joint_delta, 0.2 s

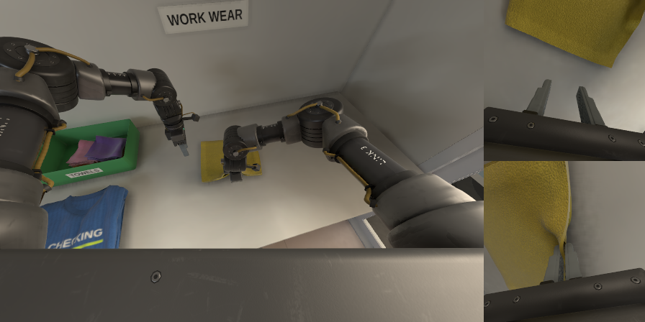R joints 78 -5 -110 87 -67 -30 81, 493 35 23, 32 6 -94, -93 -17 -33, 5. L joints 98 23 -126 81 -60 20 -104, 562 249 107, -13 -4 -99, -94 -31 14, 43. Torso joints 764. Base. Head 0 56. Camera 121 1 668, 56 0 -83, 0 -100 0

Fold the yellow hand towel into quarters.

R497516495566487462534495 L492470511488497500521503 B500500500
